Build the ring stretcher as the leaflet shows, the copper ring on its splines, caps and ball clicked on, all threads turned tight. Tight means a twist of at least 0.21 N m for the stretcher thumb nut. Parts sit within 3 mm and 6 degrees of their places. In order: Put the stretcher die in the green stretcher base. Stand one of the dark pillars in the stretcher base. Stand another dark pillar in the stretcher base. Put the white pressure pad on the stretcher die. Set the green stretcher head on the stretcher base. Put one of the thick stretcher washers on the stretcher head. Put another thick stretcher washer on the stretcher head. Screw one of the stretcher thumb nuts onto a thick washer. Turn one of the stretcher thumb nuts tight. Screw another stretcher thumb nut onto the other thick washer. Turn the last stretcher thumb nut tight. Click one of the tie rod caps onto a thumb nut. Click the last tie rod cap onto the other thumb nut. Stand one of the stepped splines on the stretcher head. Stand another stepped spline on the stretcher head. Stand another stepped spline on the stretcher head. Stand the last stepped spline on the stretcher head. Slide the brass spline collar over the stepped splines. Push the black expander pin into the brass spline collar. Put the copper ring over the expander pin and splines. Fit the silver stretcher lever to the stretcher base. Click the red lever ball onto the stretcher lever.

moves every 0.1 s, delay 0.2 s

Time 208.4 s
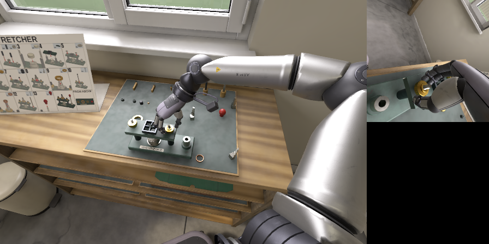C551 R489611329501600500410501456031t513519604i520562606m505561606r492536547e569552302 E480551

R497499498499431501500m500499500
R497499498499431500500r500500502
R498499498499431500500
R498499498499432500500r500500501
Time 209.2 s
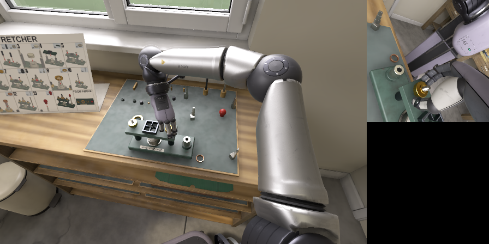C551 R488611328500600500536500407034t513516604i520563606m505562605r492534555e539555313 E480551

hold
R500499499500496500500
hold
hold
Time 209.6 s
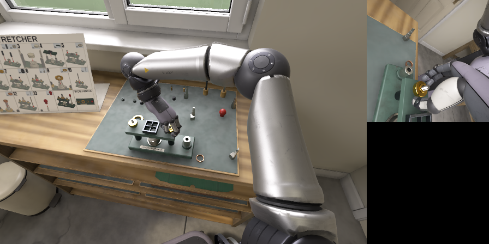C551 R488611328500600500571500429034t513516604i520563606m505562605r492534555e534552312 E480551

hold
R500500499500501500500t500504500i500495500m500496500
R500500499500502500500i500494500m500495500
Rt500504500i500494499m500495500
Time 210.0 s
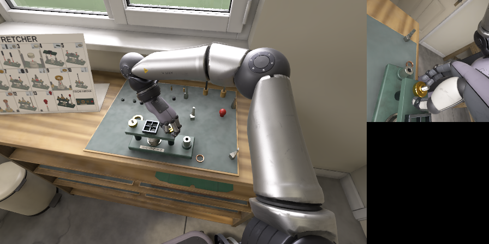C551 R488611328500600500572500430033t513516604i520562606m505562605r492534555e533551312 E480551

R499499499500503500500t500504500i500493499m500495500
Ri500498500m500495500
R499499499500503500500t500499500i499500500m500495500
Rt500501500i499499500m500499500
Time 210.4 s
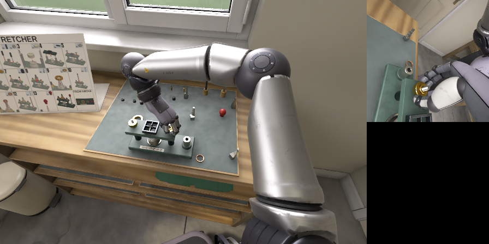C551 R488611328500600500570500428024t513520604i520556605m505556605r492534555e534552312 E480551

R500500500500502500500t501511497i499493498m500496498r500500499
R500500500500502500500t502522494i499489497m500492496r500500497
R499500500500504500500t502524492i499488496m500490495
R499499499501511500500t502523492i498488496m499490495
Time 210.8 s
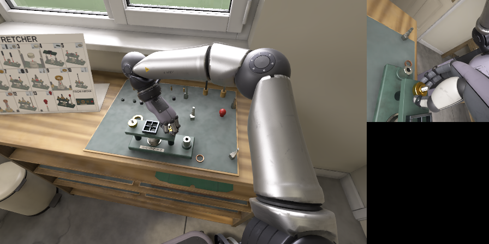C551 R488611328500600500568500427022t513521604i520555605m505554605r492534555e534552312 E480551

R499499499501519500500t503523492i498487496m499489495r500500498
R499499499500525500500t503523492r500500498
R499499500500528500500t503524492i498486496r500500498
R499499500500529500500t503524491r500500498
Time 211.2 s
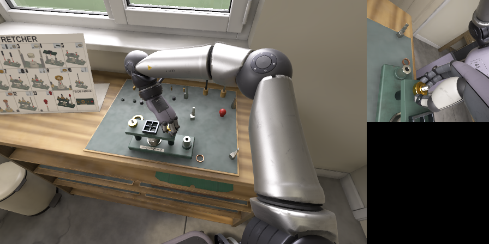C551 R488611328500600500558500419020t512522604i520555605m505554605r492534552e535552312 E480551

R499499500500530500500t503525491m500489495r500500498
R499499500500530500500i498485495m500488495r500501498
R499499500500530500500r500501498
R499499500500529500500
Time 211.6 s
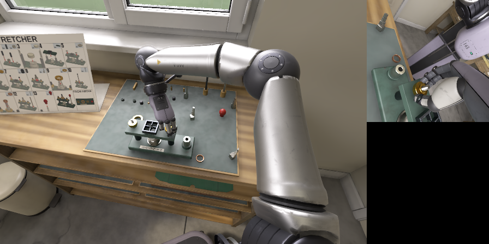C551 R488611328500600500530500405020t512522604i520555606m505554605r492534549e538552313 E480551

R499499501500528500500
R500499501500520500500r500501499
R500500500500512500500
hold
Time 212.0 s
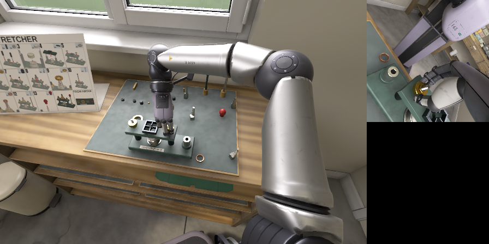C551 R488611328500600500499500400020t512523604i520555606m506554605r492535548e543552312 E480551

hold
R499499500
hold
R499499500500501500500
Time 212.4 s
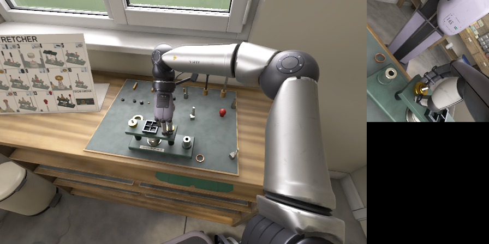C551 R488611328500600500492500400020t512522604i520555606m506554605r492536547e545552312 E480551

R500500500500510500500
R500500501500521500500
R500500501501529500500e525504496
R500499501500532500500
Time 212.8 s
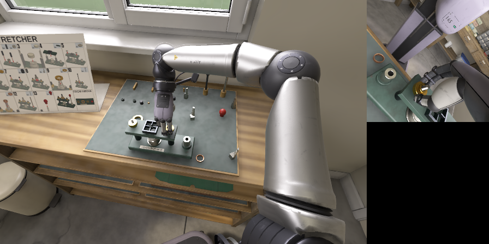C551 R488611328500600500487500401020t512522604i520555606m506554605r492536547e546552312 E480551

R500499501500524500500
hold
R500499500500506500500
hold
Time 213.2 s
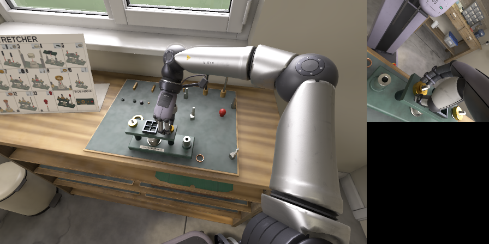C551 R488611329500600500458500409020t512523604i520555606m506555605r492536547e553553310 E480551

hold
hold
R500500500501511500500
R500500500501521500500e519503494
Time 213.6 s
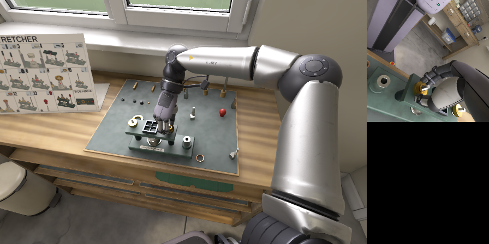C551 R488611329500600499455499411020t512523604i520555606m506555605r492536547e554553310 E480551

R501500500501530500500e527506492
R501499500500532500500
R501499500500524500500t504525491r500501500
hold
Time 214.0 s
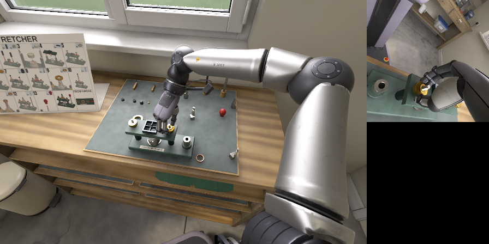C551 R488611329500600500437500422020t512523604i520555606m506555605r492536547e559553308 E480551

R500499500500506500500
hold
hold
hold
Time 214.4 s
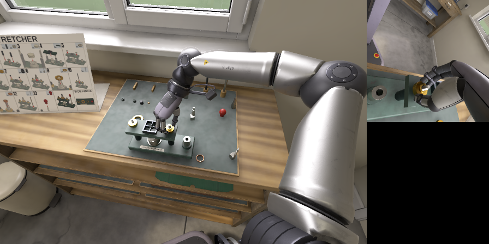C551 R488611329500600500425500433020t512523604i520555606m506555605r492536547e564554306 E480551

R501500500500511500500
R501500499500522500500
R502500499500530500500
R502499499500532500500
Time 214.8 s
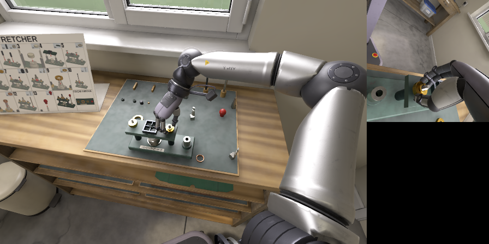C551 R488611329500600500422500437020t513523604i520556606m506555605r492536547e564554306 E480551

R501499499500524500500
hold
hold
hold
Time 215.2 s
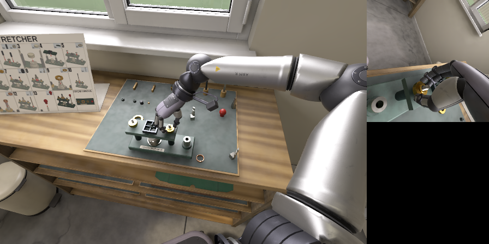C551 R488611329500600500407500464020t512523604i520556606m506555605r492536547e570552302 E480551

hold
hold
R501500499501511499500
R501500499501521499500
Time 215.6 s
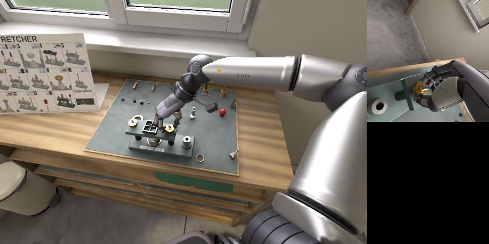C551 R488611329500600499406499467020t512523604i520556606m506555605r492536547e571552301 E480551

R502499498501530500500
R502499498500532500500
R502499498500524500500
R501499498500514500500
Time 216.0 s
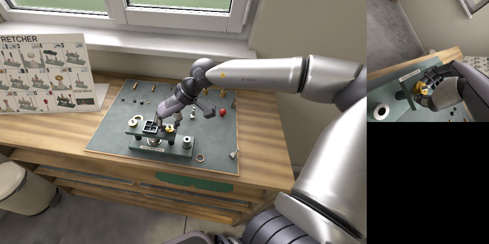C551 R489611329500600500401500488020t512523604i520556606m506555605r492536547e573550299 E480551

hold
hold
R501500498
hold
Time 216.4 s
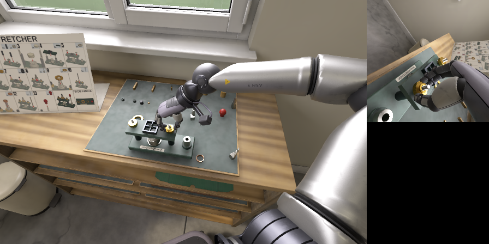C551 R489611328500600500400500504020t512523604i520556606m506555605r492536547e574547295 E480551

Rt504519494i498488496m499490496
Rt501506499i499496499m500496499
R501500498500498499500t500499500i500501500m500501500
Rt499498500i500502500m500502500
R500500498500494499500t500497500i500503500m500503500
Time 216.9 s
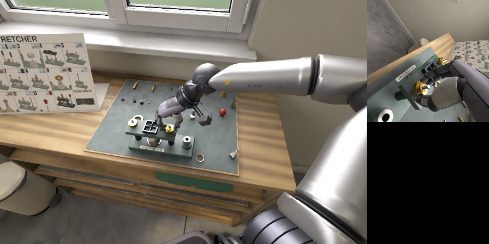C551 R489611328500600500400500505021t513523604i520557606m505555605r492536547e574547295 E480551

R500500499500477499500t500496500i500503500m500503500
R500500499500458500500t500495500i500504499m500505499r500498504
R499500500499443500500i500502499r500499504
R498499499499435501500t500498500r500499504
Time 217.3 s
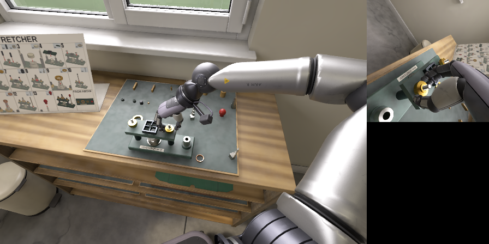C551 R489611328501600500400501497028t513520604i520560606m506559606r492536547e574548297 E480551

R497499498499432501500m500500501r500499504
R496498498499431501500m500499500r500499504
R497499498499431501500m500499500
R497499498499431501500r500500502
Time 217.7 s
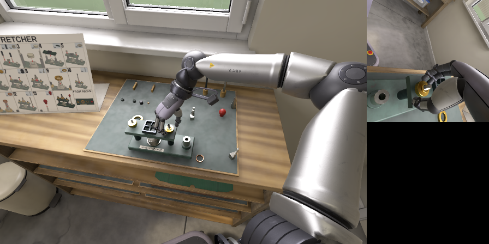C551 R489611328501600500422501438034t512516604i520562605m506563605r492535552e565553305 E480551

R498499498499431500500
R498499498499431500500
R499499498500431500500
R499499499500435500500
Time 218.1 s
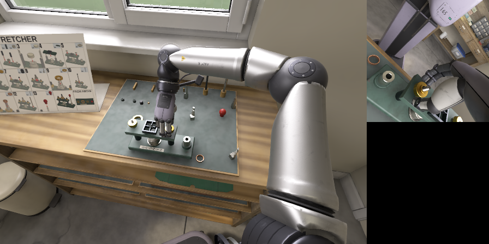C551 R488611328500600500485500401033t512516604i520562605m505562605r492534555e549555312 E480551

R499498499500452499500
R499499499
hold
R500500499500496500500
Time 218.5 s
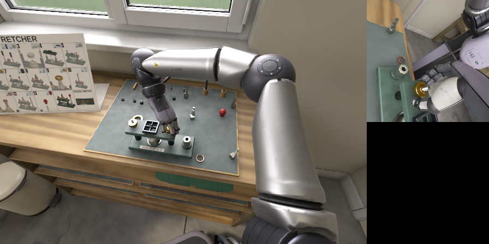C551 R488611328500600500552500415033t512516604i520562605m505562605r492534555e537555313 E480551

hold
hold
R499499499
Rt500504500i500497500m500496500
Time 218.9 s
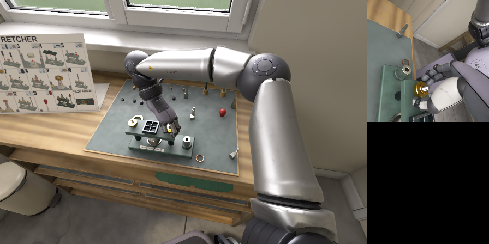C551 R488611328500600500561500421033t512516604i520562605m505562605r492534555e536555313 E480551

R499499499500501500500t500505500i500496500
R499499499500502500500m500495500
Rt500504500i500496500m500495500
R500499499500503500500t500504500i500496500m500495500
Rt500499500i500498500m500495500
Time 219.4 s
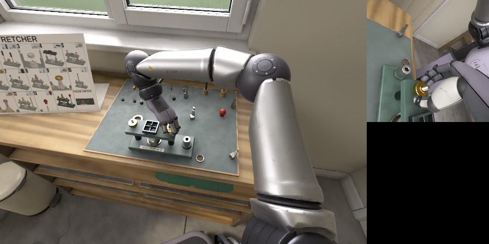C551 R488611328500600500561500420026t512520604i520559605m505558605r492534555e536555313 E480551

R500499499500503500500t501509498i499497499m500497498r500500499
Rt502519494i498493498m499493497r500500497
R499499499500503500500t503528490i498489497m499490495
Rt503525491
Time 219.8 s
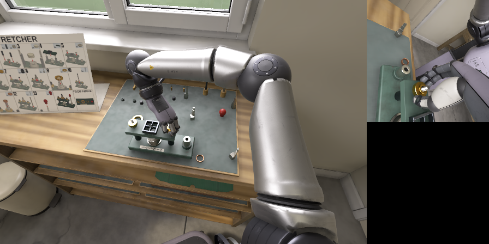C551 R488611328500600500558500419023t512520605i520557605m506555605r492534555e536555314 E480551

R500499499500504500500t502525490i499487496m500488495r500500498
R500499499500511500500t502524491r500500498
R500499499500519500500r500500498
R499499499500525500500r500500498
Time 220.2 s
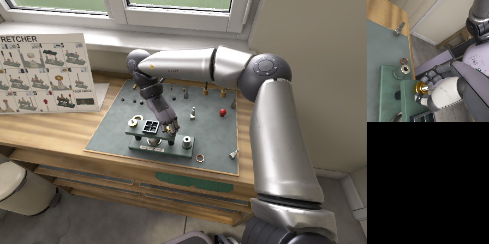C551 R488611328500600500556500417020t513524604i520557605m505555605r492534552e536555313 E480551

R499499499500528500500
R499499500500529500500t503525490r500500498
R499499500500529500500
R499499500500529499500
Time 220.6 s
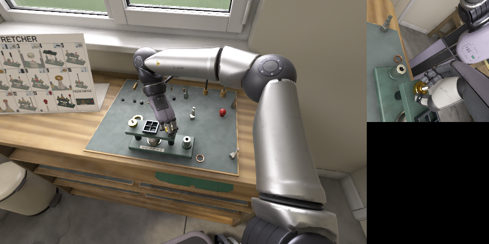C551 R488611328500600500536500407020t512523604i521556605m505555605r492534550e539555313 E480551

R500499500500529499500r500501499
R500499500500530500500
R500499500501528500500
R500499499500521500500
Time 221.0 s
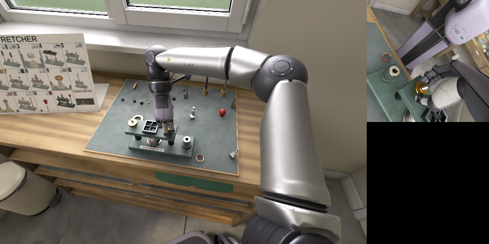C551 R488611328500600500505500400020t512524604i521556605m505555605r492534548e544555313 E480551

Rr500501499
R499499499500505500500
hold
hold
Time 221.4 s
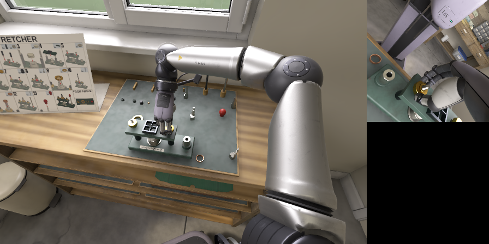C551 R488611329500600500479500402020t512524604i521556605m505555605r492536547e549555312 E480551

hold
R500499499500511500500
R500499500500521500500
R500499500500530500500
R500499499500532500500
